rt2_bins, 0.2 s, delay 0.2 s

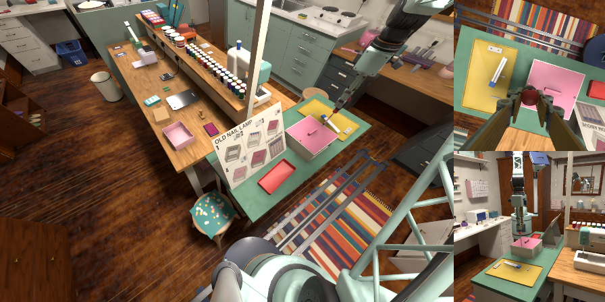R 864 57 1074, 0 0 -100, -96 28 0, 32. Base. Camera 41 245 1565, 48 27 -83, 50 -87 0

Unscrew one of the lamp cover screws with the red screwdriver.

0 128 128 126 128 128 145 255 128 128 128
